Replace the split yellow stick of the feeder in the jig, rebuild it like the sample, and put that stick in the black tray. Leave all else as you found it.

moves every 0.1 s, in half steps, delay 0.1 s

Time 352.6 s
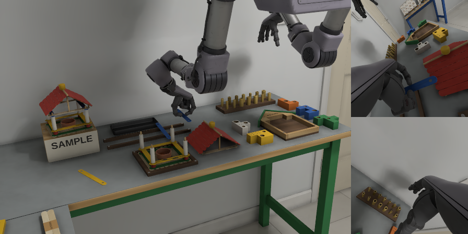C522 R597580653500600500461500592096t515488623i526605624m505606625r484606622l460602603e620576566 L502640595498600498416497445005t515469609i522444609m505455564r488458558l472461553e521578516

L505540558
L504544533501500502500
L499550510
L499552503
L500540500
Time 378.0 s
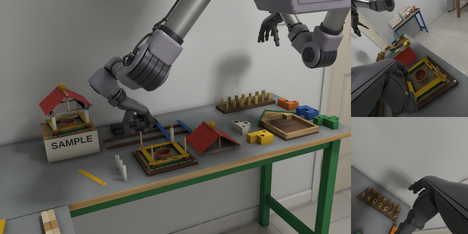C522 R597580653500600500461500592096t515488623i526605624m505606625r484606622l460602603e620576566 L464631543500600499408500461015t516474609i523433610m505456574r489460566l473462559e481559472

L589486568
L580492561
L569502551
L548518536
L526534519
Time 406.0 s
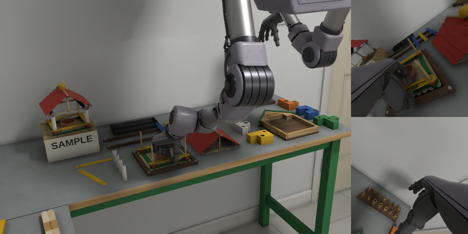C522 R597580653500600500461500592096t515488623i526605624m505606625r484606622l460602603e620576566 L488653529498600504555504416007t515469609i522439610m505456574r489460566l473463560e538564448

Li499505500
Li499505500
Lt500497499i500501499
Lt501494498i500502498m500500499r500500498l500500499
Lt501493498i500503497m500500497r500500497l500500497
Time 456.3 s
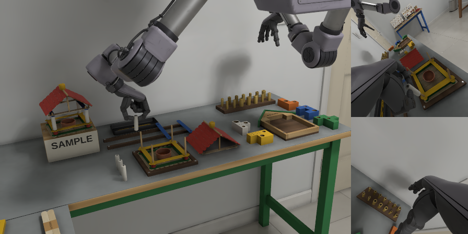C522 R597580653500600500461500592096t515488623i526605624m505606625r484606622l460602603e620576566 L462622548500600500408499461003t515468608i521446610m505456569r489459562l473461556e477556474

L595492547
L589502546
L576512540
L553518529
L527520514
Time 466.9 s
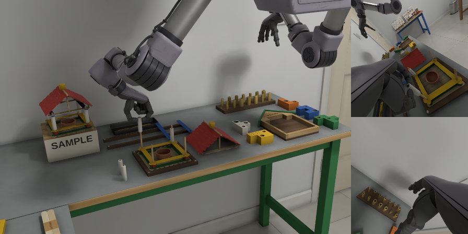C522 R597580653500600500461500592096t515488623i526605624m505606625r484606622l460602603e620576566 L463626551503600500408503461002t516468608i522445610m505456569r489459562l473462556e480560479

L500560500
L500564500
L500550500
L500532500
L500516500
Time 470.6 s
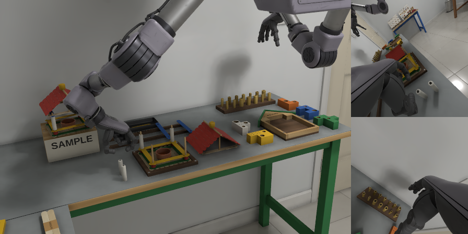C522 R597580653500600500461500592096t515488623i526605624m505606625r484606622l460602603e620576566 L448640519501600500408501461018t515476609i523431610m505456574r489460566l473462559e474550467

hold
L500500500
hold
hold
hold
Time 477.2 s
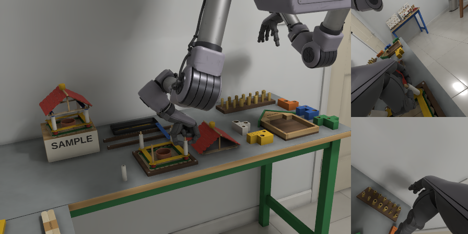C522 R597580653500600500461500592096t515488623i526605624m505606625r484606622l460602603e620576566 L502642534500600500408500461005t515470609i522444610m505456569r489459562l473461556e510568459

Lt500506500i501491500m500500502r500500501l500500501
Lt500508501i501488500m500500503r500501503l500501502
Lt501505500m500500504r500501503l500501503
Lt500501500r500500503
hold
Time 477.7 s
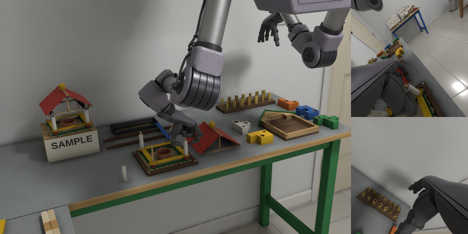C522 R597580653500600500461500592096t515488623i526605624m505606625r484606622l460602603e620576566 L502642534500600500408500461019t515478609i523431610m505456573r489460565l473462558e510568459

L500496500t500499500m500500501r500500501
L500482500
L498466501
L497452499
L496448498
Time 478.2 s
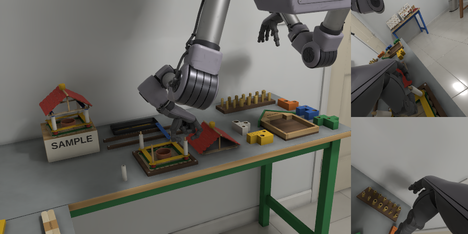C522 R597580653500600500461500592096t515488623i526605624m505606625r484606622l460602603e620576566 L502637535500600500408500461018t515476609i523431610m505456574r489460566l473462559e508567458

L481458488
L460472480
L436484469
L419492461
L411498454
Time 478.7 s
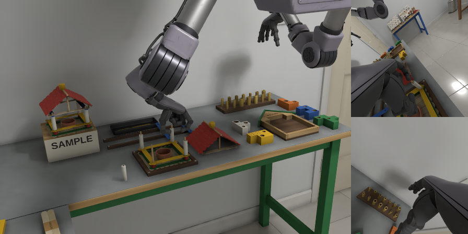C522 R597580653500600500461500592096t515488623i526605624m505606625r484606622l460602603e620576566 L492629529500600500408500461018t515476609i523431610m505456574r489460566l473462559e491554451

L410502452
L411508454
L411514454
L411520454
L414526456
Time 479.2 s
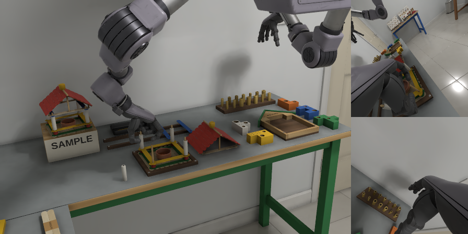C522 R597580653500600500461500592096t515488623i526605624m505606625r484606622l460602603e620576566 L467631517500600500408500461018t515476609i523431610m505456574r489460566l473462559e471534452

L426538464
L442546470
L465544482
L486536492
L496522498
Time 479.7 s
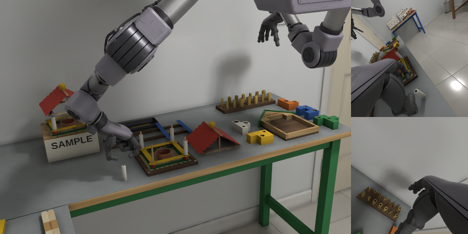C522 R597580653500600500461500592096t515488623i526605624m505606625r484606622l460602603e620576566 L451642509501600500408501461018t515476609i523431610m505456574r489460566l473462559e474545459

hold
hold
hold
hold
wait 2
L503520501t500497500i500503500
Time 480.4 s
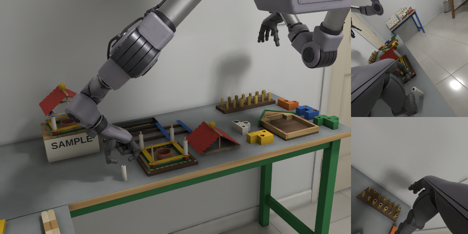C522 R597580653500600500461500592096t515488623i526605624m505606625r484606622l460602603e620576566 L451643509500600500408500461018t515476609i523431610m505456574r489460566l473462559e474546460

L506540501t500495500i499505500
L507538503
L504522502i499505500
L500510500i499505500
Lt500499500i499505500
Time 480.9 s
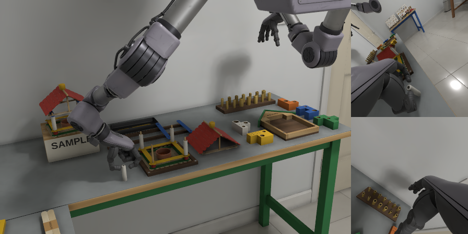C522 R598580653500600500461500592096t515488623i526605624m505606625r484606622l460602603e620576566 L452649509500600500408500461010t515472609i522436610m505456574r489460566l473462559e478552464

Lt500497500i499505500
Lt500496500i500505500
Lt500496500i499505500
Lt500496500i499505500
Lt500499499i500501499
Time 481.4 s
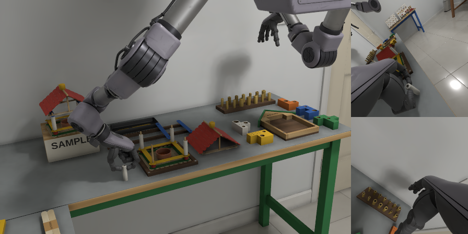C522 R597580653500600500461500592096t515488623i526605624m505606625r484606622l460602603e620576566 L452650509500600500408500461003t515468609i522444610m505456574r489460566l473462559e478553464

Lt501499498i500501498m500500498r500500498l500500499
Lm500500497r500500497l500500498
Lt501497499i500503499m500500497r500500497
Lm500500497l500500498
hold
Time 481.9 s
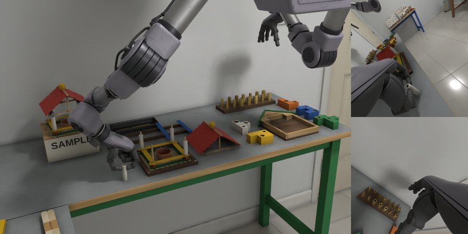C522 R597580653500600500461500592096t515488623i526605624m505606625r484606622l460602603e620576566 L452650509500600500408500461003t516468608i522445609m505456571r489460563l473462557e478553464

L500496500
L502480503
L509458506t500497499r500499499
L526438515
L545424527
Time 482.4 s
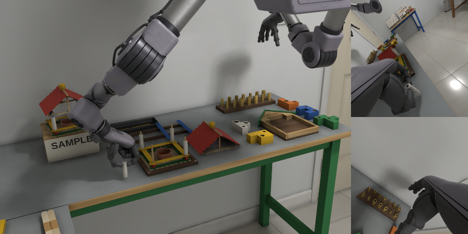C522 R598580653500600500461500592096t515488623i526605624m505606625r484606622l460602603e620576566 L453645510500600500408500461002t516468608i522445610m505456570r489460562l473462556e477549461

L561420538
L567422543
L566434542
L559452534
L540480523
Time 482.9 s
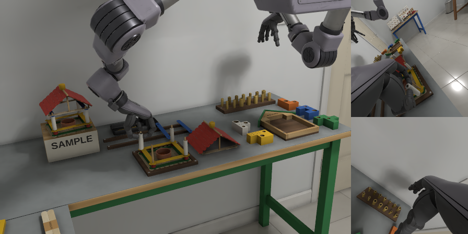C522 R597580653500600500461500592096t515488623i526605624m505606625r484606622l460602603e620576566 L468625519499600499408499461002t515468608i522445610m505456570r489459562l473462556e466527453

L523502514
L510508508
hold
hold
hold
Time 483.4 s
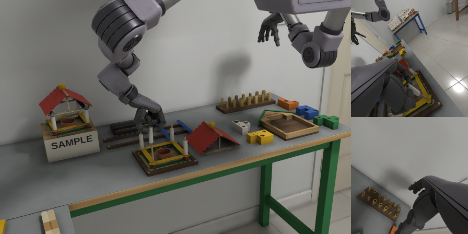C522 R598580653500600500461500592096t515488623i526605624m505606625r484606622l460602603e620576566 L474624523500600500408500461002t515468608i522445610m505456570r489459562l473462556e468529452

hold
hold
hold
L500502500500500496500
L503506501500500493500
hold
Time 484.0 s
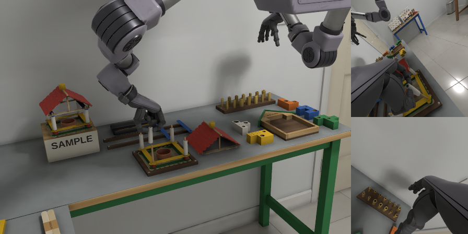C522 R597580653500600500461500592096t515488623i526605624m505606625r484606622l460602603e620576566 L474624523501600500408501461002t515468608i522445610m505456570r489459562l473462556e468530453

hold
L500506500
L500514500
L500530500
L498544501
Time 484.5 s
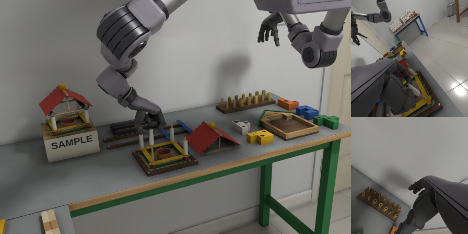C522 R597580653500600500461500592096t515488623i526605624m505606625r484606622l460602603e620576566 L474627523503600500408503461002t515468608i522445610m505456570r489459562l473462556e473537453

L501558502
L500566500t501498500i500504498
L500552500
L500534500
L500514500
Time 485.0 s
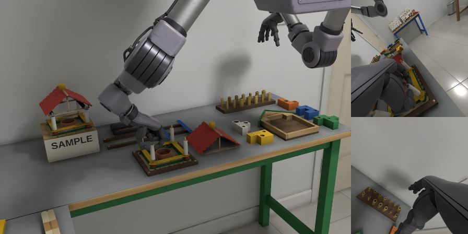C522 R598580653500600500461500592096t515488623i526605624m505606625r484606622l460602603e620576566 L475640523504600500408503461002t515468609i522445610m505456570r489459562l473462556e483552457

hold
L500500500
hold
hold
Lt500498499i500502499
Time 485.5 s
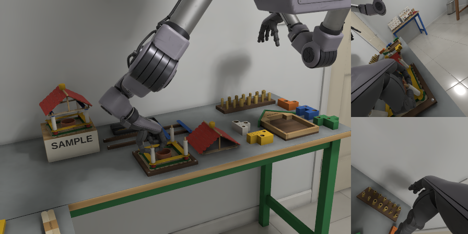C522 R597580653500600500461500592096t515488623i526605624m505606625r484606622l460602603e620576566 L475642523503600500408503461002t515468609i522446610m505456570r489459562l473462556e485554457

Lt500499500i500501500
Lt500501500i500499500
hold
Lt500501500i500499500
Lt500501500i500499500
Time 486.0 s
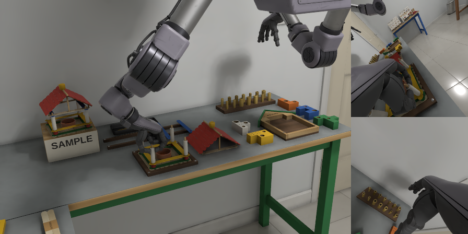C522 R597580653500600500461500592096t515488623i526605624m505606625r484606622l460602603e620576566 L475642523503600500408503461004t515469609i522444610m505456570r489459562l473462556e485554457

Lt500503500i500497500
Lt500506500i501492500m500500501r500500501l500500501
Lt500506500i501490500m500500503r500501503l500500502
Lt500503500m500500504r500501503l500500503
Lt500499500r500501503
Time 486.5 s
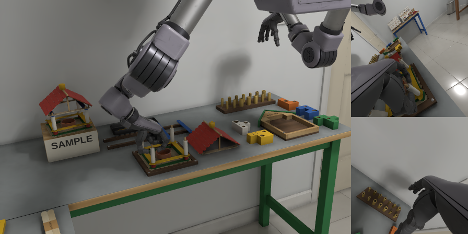C522 R597580653500600500461500592096t515488623i526605624m505606625r484606622l460602603e620576566 L475642523503600500408503461015t515475609i523435610m505457572r489460564l473462558e485554457

hold
L500496500t500499499m500500501
L500478500
L497460499
L498448501
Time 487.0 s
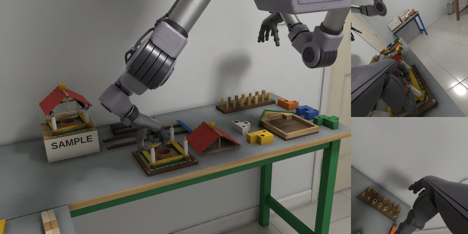C522 R597580653500600500461500592096t515488623i526605624m505606625r484606622l460602603e620576566 L474638523503600500408503461015t515474608i523433610m505456574r489460566l473462559e481549455

L502446508
L511462529500498500500
L519480554
L530494580500496500500
L535500598499494503500
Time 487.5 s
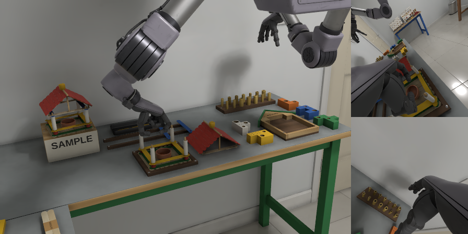C522 R597580653500600500461500592096t515488623i526605624m505606625r484606622l460602603e620576566 L477629531503600500408502460015t515474608i523433610m505456574r489460566l473462559e478546455

L536506607499494503500
L537510609499494503500
L536512607499494503500
L536514607499496503500
L535518606500496504500
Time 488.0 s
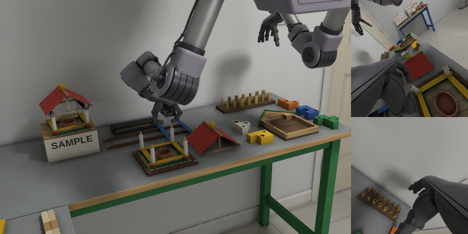C522 R597580653500600500461500592096t515488623i526605624m505606625r484606622l460602603e620576566 L487631560501600499411500455015t515474608i523433610m505456574r489460566l473462559e498571479

L536520605500494504500
L537524602499494503500
L534528601499496503500
L534534604500496504500
L533540599500494504500
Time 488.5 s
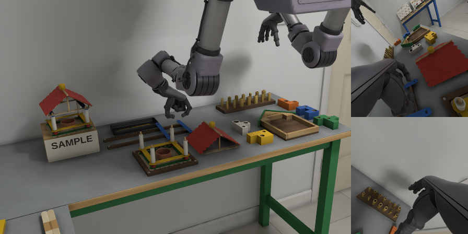C522 R597580653500600500461500592096t515488623i526605624m505606625r484606622l460602603e620576566 L496638588499600498413498451015t515474608i523433610m505456574r489460566l473462559e515578510

L529550585500494504500
L524558570
L515554543501498502500
L504540518
L499524503
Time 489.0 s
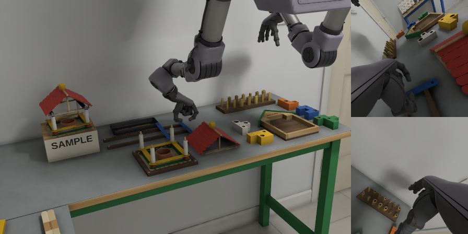C522 R597580653500600500461500592096t515488623i526605624m505606625r484606622l460602603e620576566 L502651606497600498415496448015t515474608i523433610m505456574r489460566l473462559e519572534

hold
hold
hold
hold
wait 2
L500510500500496500500
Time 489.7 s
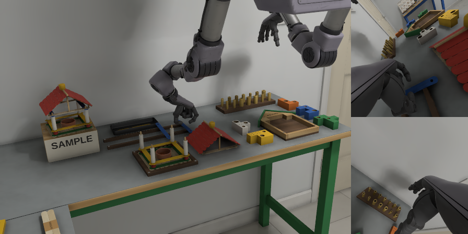C522 R597580653500600500461500592096t515488623i526605624m505606625r484606622l460602603e620576566 L502653606497600499415496448015t515474608i523433610m505456574r489460566l473462559e519571535

L499520498500492500500
L499518498
L498512501
hold
hold
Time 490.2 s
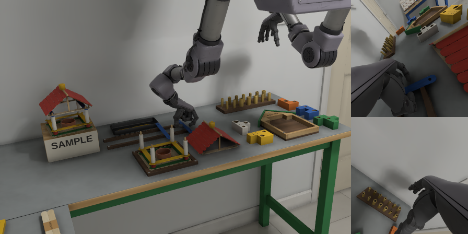C522 R597580653500600500461500592096t515488623i526605624m505606625r484606622l460602603e620576566 L502657606497600498417496445015t515474608i523433610m505456574r489460566l473462559e518570536

hold
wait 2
Lt500499500i500502499
Lt500495500i499505499
hold
Li499505500
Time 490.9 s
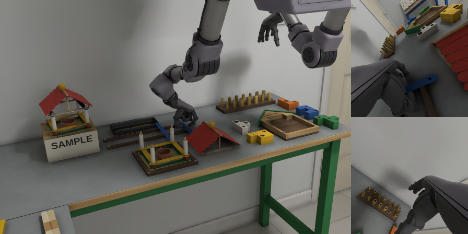C522 R597580653500600500461500592096t515488623i526605624m505606625r484606622l460602603e620576566 L502657606497600498417496445012t515473608i523435609m505456574r489460566l473462559e518570536

Li499504500
Lt500499500i499504500
Lt500498500i499504500
Lt500497500i499504500
Lt500499499i500501499
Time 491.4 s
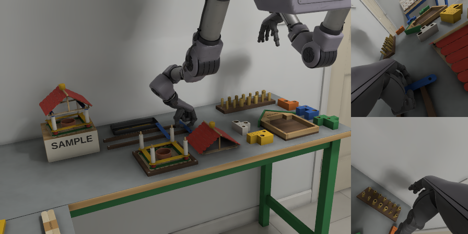C522 R597580653500600500461500592096t515488623i526605624m505606625r484606622l460602603e620576566 L502657606497600498417496445005t515469608i522442609m505456574r489460566l473462559e518570536

Lt501497498i500503498m500500497r500499498l500500498
Lr500500497
Lt501495499i500504499m500500497r500500497l500500497
Lm500500497r500500497
Lm500500497r500500497l500500498
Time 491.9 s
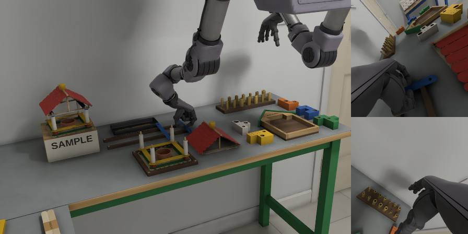C522 R597580653500600500461500592096t515488623i526605624m505606625r484606622l460602603e620576566 L502657606497600498417496445004t515469608i522443609m505456571r489460563l473462557e518570536

Lm500500497r500500497l500500498
L502498499
L502482499m500500497r500499498l500499498
L499460498
L498444492
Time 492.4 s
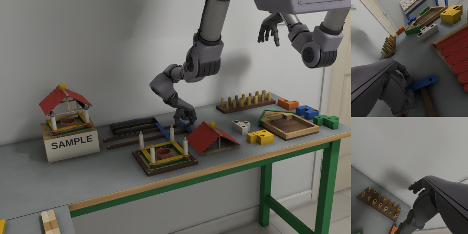C522 R597580653500600500461500592096t515488623i526605624m505606625r484606622l460602603e620576566 L502655606497600498417496445004t515468609i522443610m505456567r489460559l473462554e518571535

L497438480i500504498m500499499r500499499l500499499
L496442451
L492448423
L490456400
L489464394
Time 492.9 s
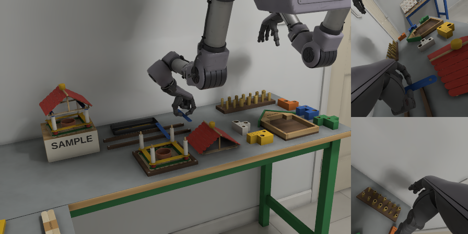C522 R597580653500600500461500592096t515488623i526605624m505606625r484606622l460602603e620576566 L501640597496600499417496445004t515468609i522443610m505455565r488458558l472460552e522577519

L488470390499498498500
L489476391
L488482390
L488486390
L490490396
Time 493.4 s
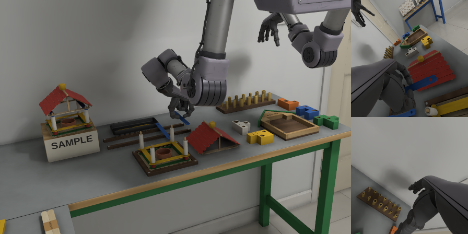C522 R598580653500600500461500592096t515488623i526605624m505606625r484606622l460602603e620576566 L498632568496600499417496444004t515468609i522443610m505455565r488458558l472460552e516578487

L492498406
L492510434
L495516465
L500512488
hold
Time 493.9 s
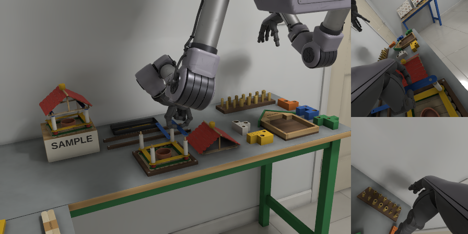C522 R597580653500600500461500592096t515488623i526605624m505606625r484606622l460602603e620576566 L496632547497600498417496444004t515468609i522443610m505455565r488458558l472460552e507570464

L500502500
hold
hold
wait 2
L500504500497498499500
L500508500
